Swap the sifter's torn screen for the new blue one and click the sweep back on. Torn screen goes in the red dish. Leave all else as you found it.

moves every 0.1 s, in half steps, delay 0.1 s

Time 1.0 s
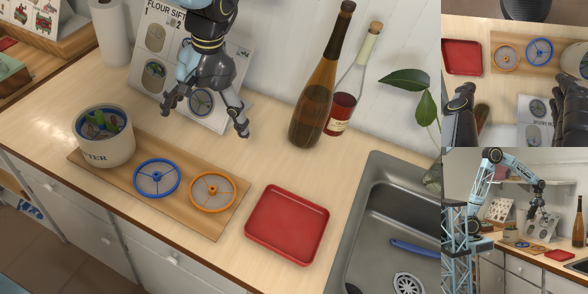C550 R499629382500600501412500547152t500408676i530590678m500590678r470590678e440508297

hold
Ri500503499r500503499
Ri500513494r500513494
Ri500520490r500520490
Ri500528483r500528483
Ri500522485r500522485
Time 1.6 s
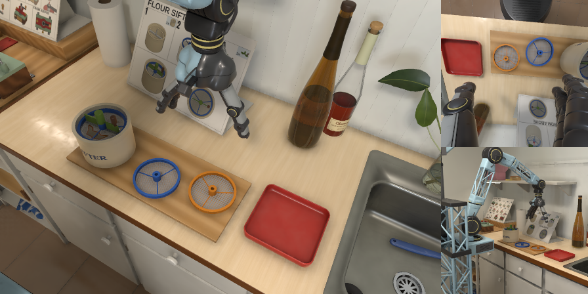C550 R499629382500600501412500547152t500408676i530610668m500590678r470610668e440508297

Ri500512491r500512491
Ri500506495r500506495
Ri500503497r500503497
hold
R485502505500506500500t500504500m500497500
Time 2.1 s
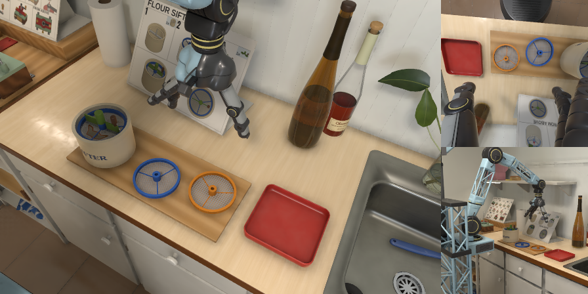C550 R499629382500600501412500547152t500407676i530623659m500590678r470623659e440508297

R461504512500516500500t500507500m500493500
R441504519500524500500t500510500m500490500
R433506523500532500500t500510499m500490499
R435508521500536500500t500510499m500490499
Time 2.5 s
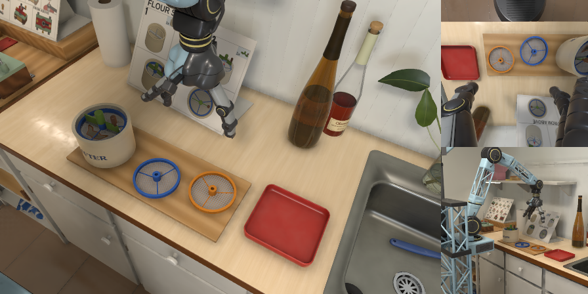C550 R491629385500600501417500556145t500414676i530621660m500583679r470621660e437508297

R440506521500538500500t500508500m500490500
R444504521500536500500t500507500m500490500
R448506518500536500500t500506500m500489500
R450506517499536502500t500507500m500489500
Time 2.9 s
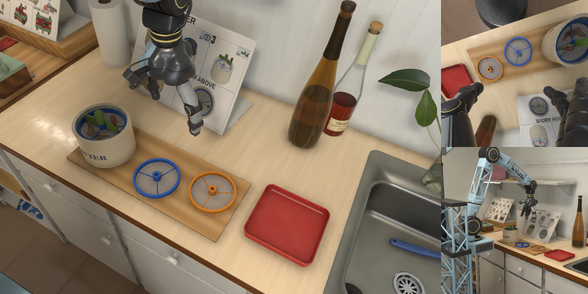C550 R478631389501600501436500577122t500425676i530621660m500570678r470621660e432507298

R450504517499536502500t500507500m500489500
R452504517500538500500t500508500m500489500
R453504516500538500500t500508500m500488500
R451504515502536501500t500509499m500488500
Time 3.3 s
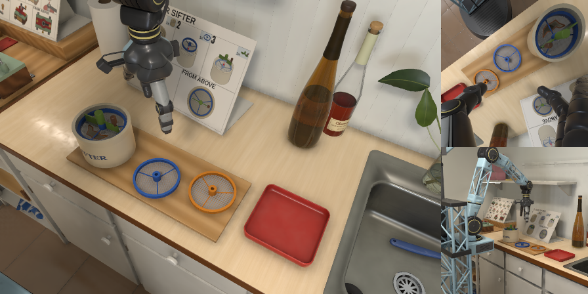C550 R466632394501600500464500593098t500433676i530621660m500555678r470621660e429507300

R451504515502536501500t500509499m500488500
R451506515500536500500t500509500m500488500
R452506517500536500500t500509500m500488500
R451506519500536500500t500509500m500495500
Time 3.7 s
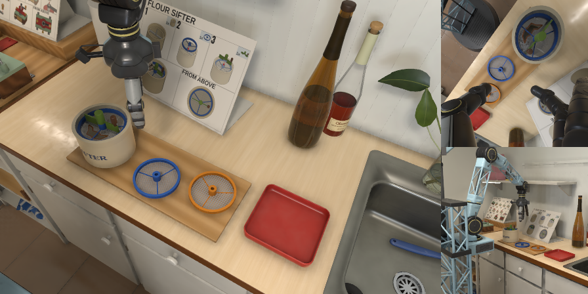C550 R457633396501600500487500599077t500442676i530621660m500542678r470621660e426506301

R448504518499536502500t500510500m500495500
R445506519499538502500t500511500m500496500
R442510520502538501500t500512500
R438516520502536501500t500512500
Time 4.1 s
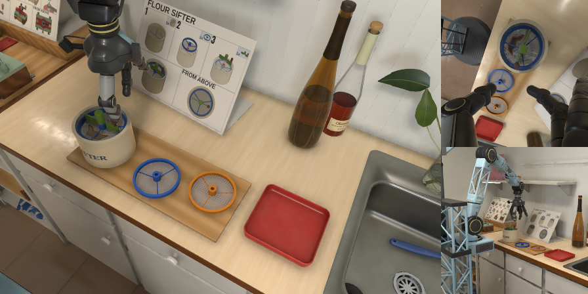C550 R446634400500600499515501599059t500452676i530621660m500535678r470621660e424507304

R431524522500536500500t500504500i500503497m500493499r500503497
R437532522500528500500t500514497i500500499m500476493r500500499
R450536517500516500500t500502500i500504497m500501500r500504497
R471526508t500503500m500502501
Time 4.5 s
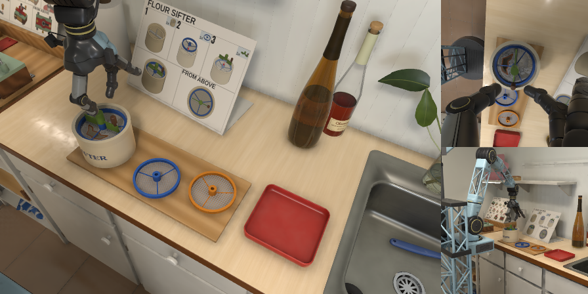C550 R431640406500600500541500591031t500465675i530619662m500520675r470619662e421509310

R488512502i500503497m500513503r500503497
Ri500505496r500505496
hold
Rt500499500i500505496m500501500r500505496
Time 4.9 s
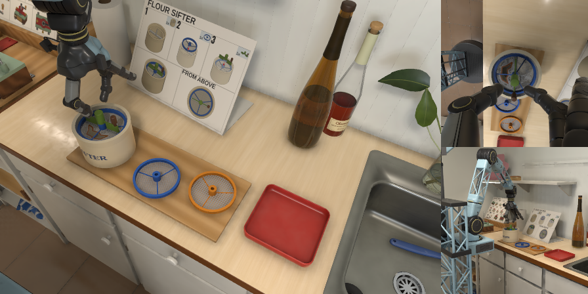C550 R428643406500600500542500591041t500466675i530620661m500530678r470620661e421509311

R499510502t500503500m500496500
R497528501t500504500
R497542501
R497542501t500504500m500496500
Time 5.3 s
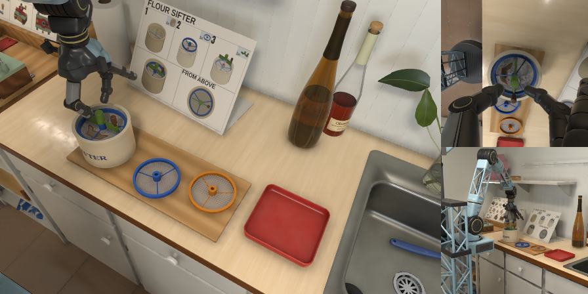C550 R428646407500600500542500591038t500467675i530624657m500529678r470624657e422510313

R498532499t500504500m500496500
R498520499502498501500
R500510500t500504501m500496501
Rt500504501m500496501
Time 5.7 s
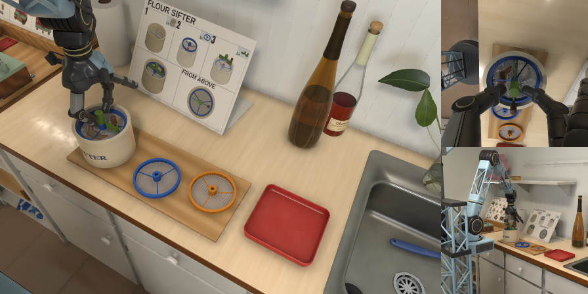C550 R428653407500600500542500591030t500472675i530625657m500525678r470625657e423511317

R500500500t500504500m500496500
Rt500505500m500494500
Rt500505500m500494500
Rt500505500m500499500
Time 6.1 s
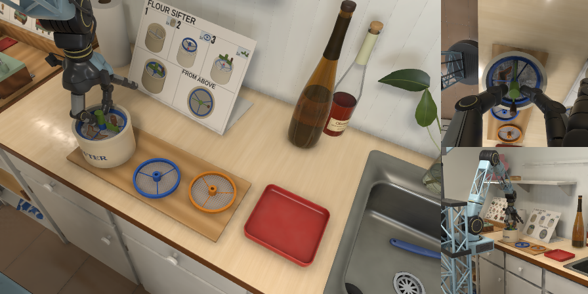C550 R428653407500600500541500591022t500476676i530625657m500521678r470625657e423511317

Rt500501500m500497499
Rt500514494i500497502m500476489r500497502
Rt500526488i500494505m500458477r500494505
Rt500534482i500493506m500449467r500493506
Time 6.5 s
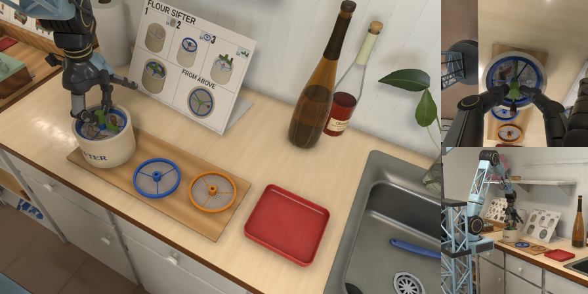C550 R428653407500600500541500591015t500479676i530622659m500518678r470622659e423512317

Rt500533482i500492506m500451468r500492506
Ri500492506m500450468r500492506
R501496498i500492506r500492506
R501488498i500492505r500492505
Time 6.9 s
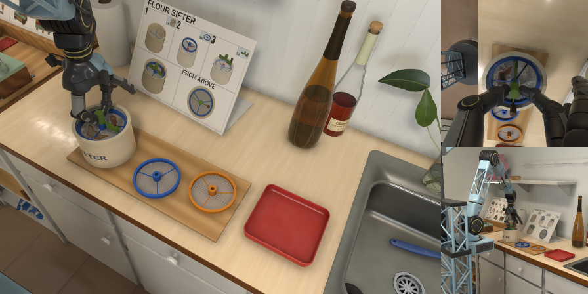C550 R427653407500600500541500591014t500480675i530614666m500518678r470613666e423512317

R500476500i500492505r500492505
R500460500t500532483i500492505r500492505
R504454500i500492505r500492505
R516452493i500493504r500493504
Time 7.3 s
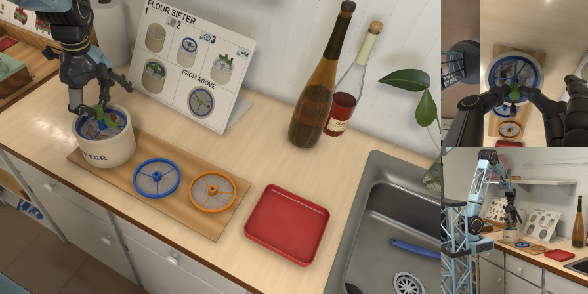C550 R427647407500600501541500591013t500481675i530604672m500517678r470604672e422510314

R532456485
R557470471
R580488461
R594504454i500498501r500498501
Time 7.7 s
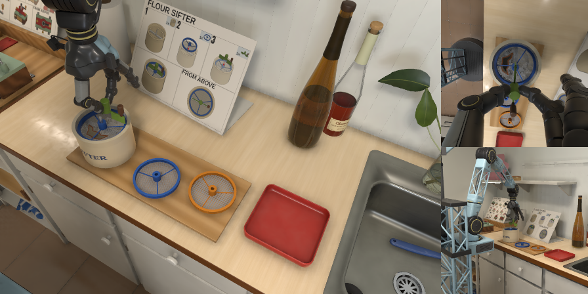C550 R439640401500600501541499591013t500481675i530599675m500517678r470599675e422507306

R597516453
R597526453
R594532454
R593538456
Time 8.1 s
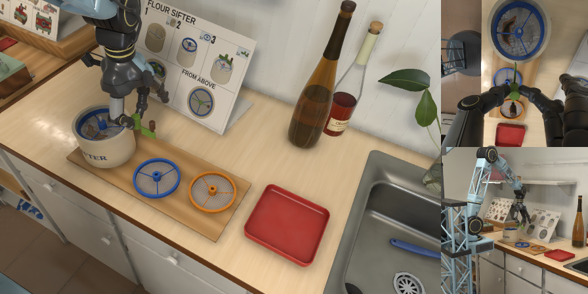C550 R457644392499600500541500591013t500481675i530597676m500517678r470597676e426507304

R591544455
R591548455
R589546456
R589546456
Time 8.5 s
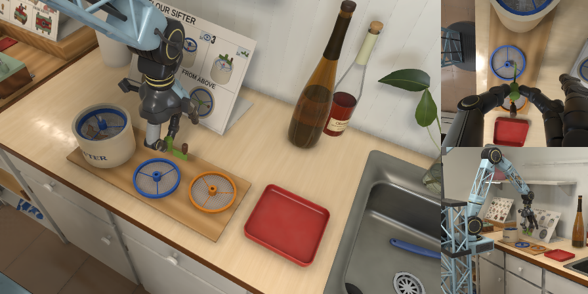C550 R477653383499600500541500591013t500481675i530597676m500517678r470597676e433509305

R589546456
R586548457
R580548461
R559546472
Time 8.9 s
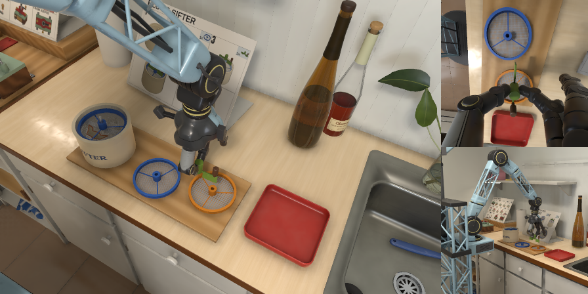C550 R496664373499600500541500591013t500481675i530597676m500517678r470597676e444513308

R535538482
R514522493
hold
hold
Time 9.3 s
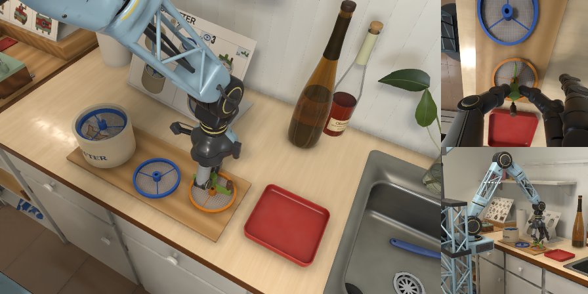C550 R503671370500600500541500591013t500481675i530597676m500517678r470597676e451516311

hold
R502512501505500498500
R503524499509500495500
R503526499508500497500
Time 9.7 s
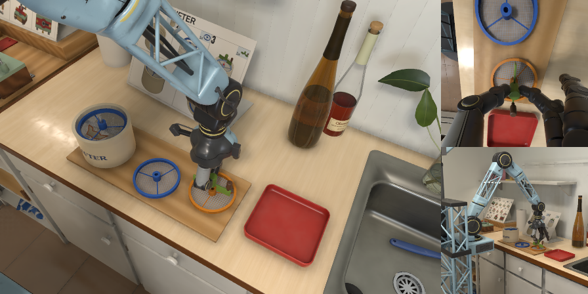C550 R503672370501600502541497591013t500481675i530597676m500517678r470597676e451516311

R500520500
R500510500
hold
hold
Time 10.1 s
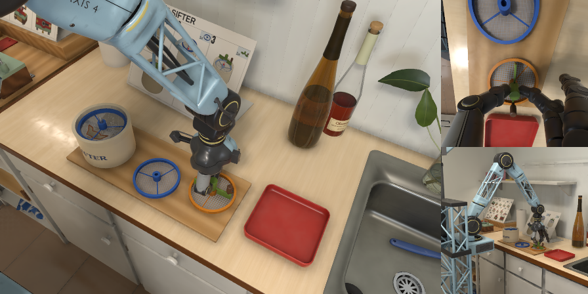C550 R503676370502600505541495591013t500481675i530597676m500517678r470597676e453517312

R500500500
Rt500524489m500460478
R500502500t500508497m500485495
Rt500499500m500499500
Rm500500499
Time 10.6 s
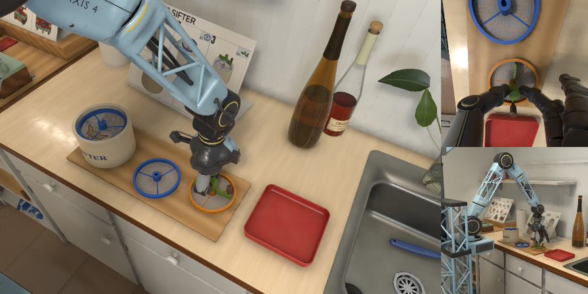C550 R503676370502600505541495591015t500480675i530597676m500518678r470597676e453517312

Rm500500499
R500502500t500500499m500500499
Rt500498500m500502500
Rt500492500i500509495m500507500r500509495
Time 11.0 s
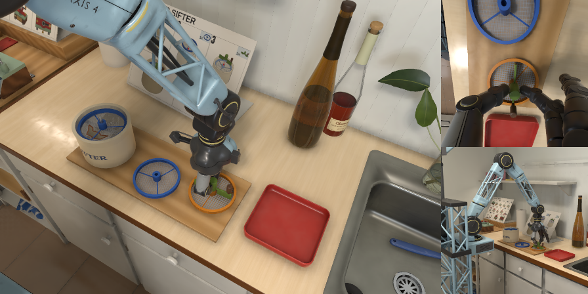C550 R503676370502600505541495591019t500478675i530597676m500520678r470597676e453517312

R500496500t500486501i500516490m500512500r500516490
R500476500t500487501i500516490m500511500r500516490
R497454501t500493501i500516489m500507500r500516489
R487444506i500513490r500513490
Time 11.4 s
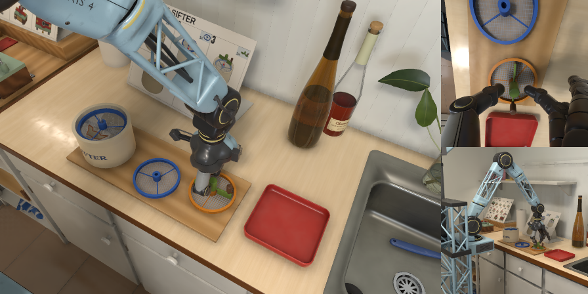C550 R503673370502600505541495591042t500466676i530612667m500531678r470612667e452517311

R472444515i500510492r500510492
R448454527
R425464537497500501500
R412472542
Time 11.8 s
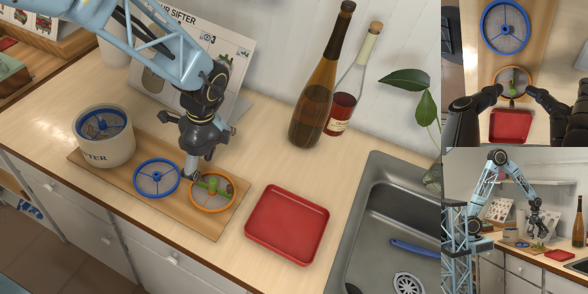C550 R492661375502600505541495591044t500465676i530624658m500533678r470624658e442511306

R409476543497500501500
R409476543497500501500
R409478543
R409478545497500501500
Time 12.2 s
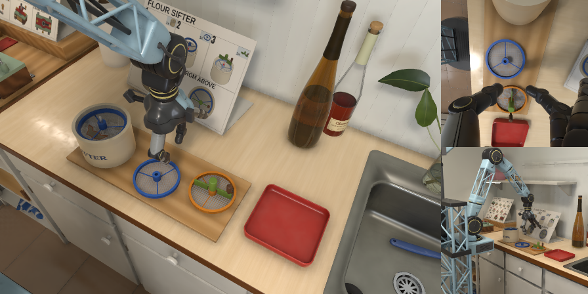C550 R473656385502600503541496591044t500465676i530624658m500533678r470624658e433509306

R409476543497500503500
R409478543
R409480545
R407482544499500502500
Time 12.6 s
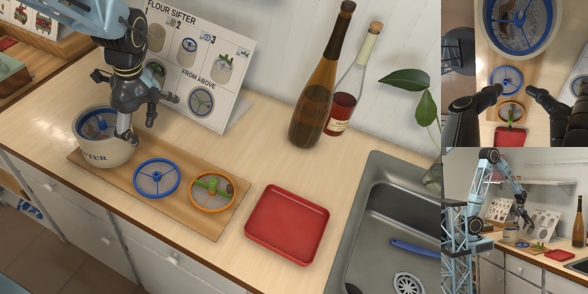C550 R453651394501600502541498591044t500465676i530624658m500533678r470624658e427509308

R409482545497500501500
R411488544e489506522
R415494541499500502500
R435500532
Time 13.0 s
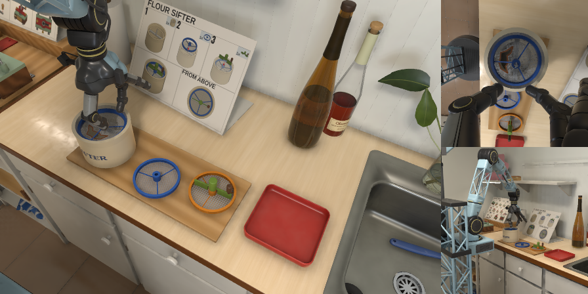C550 R436649403501600500542500591044t500465676i530624658m500533678r470624658e424509311

R455506521
R478506511
hold
hold
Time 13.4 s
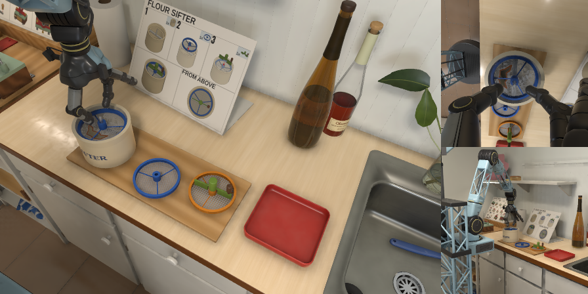C550 R428649407501600500542500591044t500465676i530624658m500533678r470624658e422510315

hold
R500518500t500502500m500498500
R500538500t500506500m500494500
R500546500t500509500m500491500
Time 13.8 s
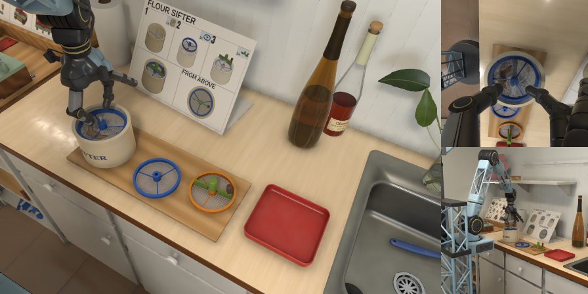C550 R428653407500600500542500591041t500467676i530624657m500531678r470624658e423512317

R501540498t500511500m500489500
R501528496t500508500m500493500
R501516498t500504499i500499501m500495498r500499501
R500508500t500501500i500501499m500499500r500501499
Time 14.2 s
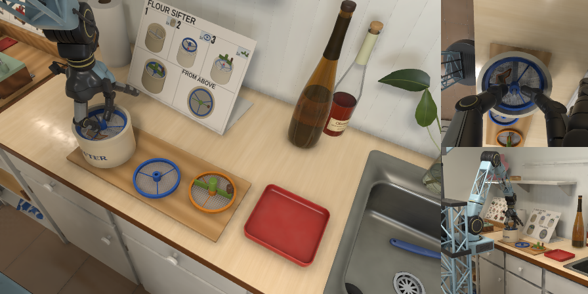C550 R428659407500600500542500591022t500476676i530624657m500522678r470624657e424513321

Rt500504500m500496500
Rt500502500i500499500m500497500r500499500
Rt500505498i500495504m500493497r500495504
Rt500507497i500493506m500489496r500493506
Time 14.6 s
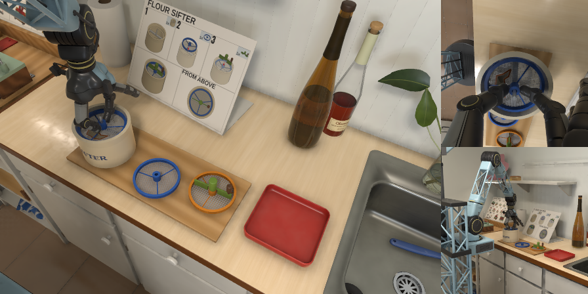C550 R428660407500600500542500591019t500478676i530623658m500520678r470623658e424513321

Ri500492506m500490496r500492506
R500496500t500507498i500492506m500489497r500492506
R500478500i500492506r500492506
R501458498i500492505r500492505
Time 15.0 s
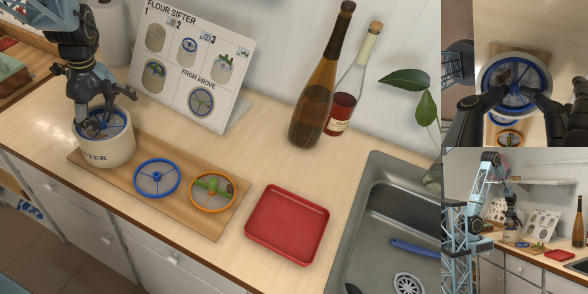C550 R428660407500600500542500591017t500479675i530614665m500519678r470614665e424513321

R503442497i500492505m500489496r500492505
R513438494i500492505r500492505
R534450486i500492505r500492505
R558468474i500492504r500492504
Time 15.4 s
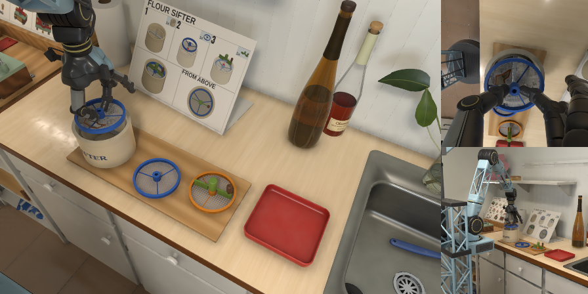C550 R430648406500600501542499591017t500479675i530605671m500519678r470605671e422510314

R579488465i500492504r500492504
R593500457
R598510455497502501500
R598514455
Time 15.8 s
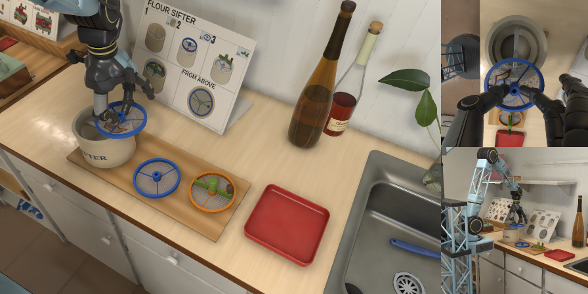C550 R447645398500600500542500591017t500479675i530596676m500519678r470596676e425508308

R597518457500504500500
R596518454
R596518454
R598520455499502497500
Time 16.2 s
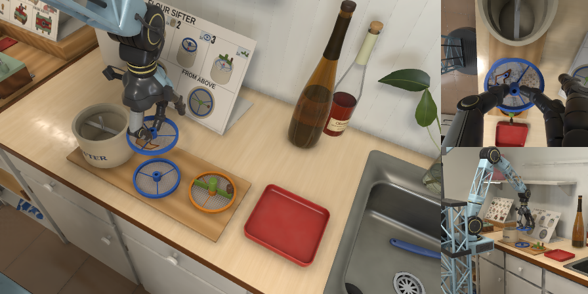C550 R468649388499600500544500590017t500479675i530596676m500519678r470596676e430508306

R596520454498504499500
R596518454500504500500
R598518455501504498500
R597518457
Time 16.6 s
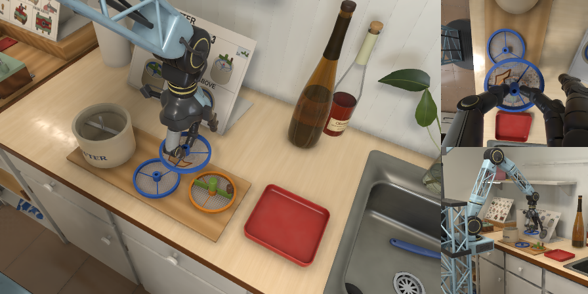C550 R489653378499600500546500589017t500479675i530596676m500519678r470596676e438510306

R595520456498502499500
R595518456500504500500
R596520454
R598518455501502498500
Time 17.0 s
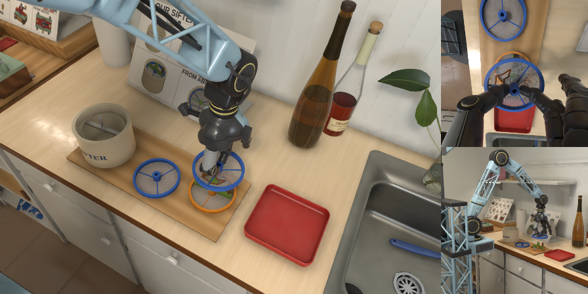C550 R510658369499600500548500588017t500479675i530596676m500519678r470596676e447513306

R596520454499502497500
R597520457
R595526456501502498500
R593536457500504500500
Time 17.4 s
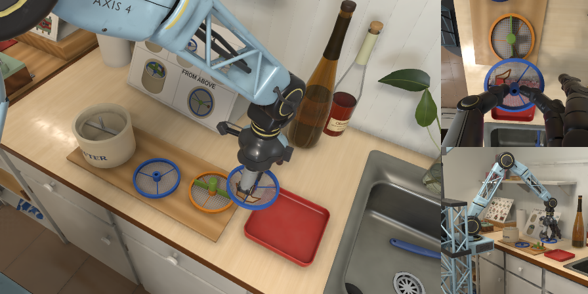C550 R531662359500600500549500587017t500479675i530596676m500519678r470596676e459518307

R587544460
R579548465
R559546472
R537538483
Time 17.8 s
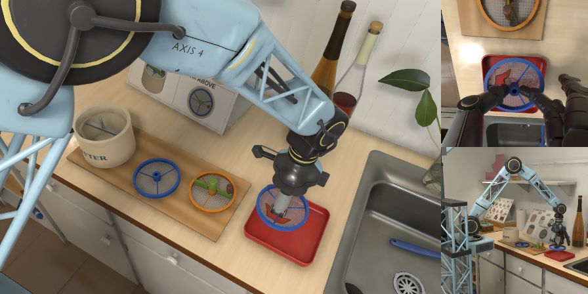C550 R549672351499600499550501587017t500479675i530596676m500519678r470596676e473526308

R516522491
hold
hold
R499498502501500498500
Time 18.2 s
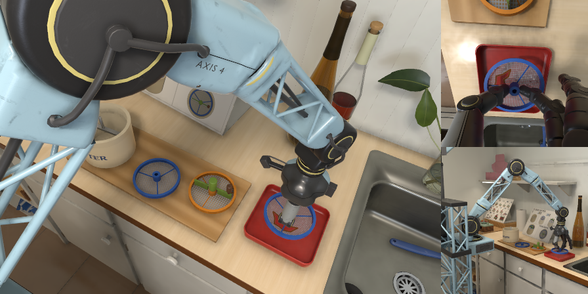C550 R552676349500600500550501587017t500479675i530596676m500519678r470596676e478529308

hold
hold
R501520498
R503542499t500505499i500499500m500491497r500499500
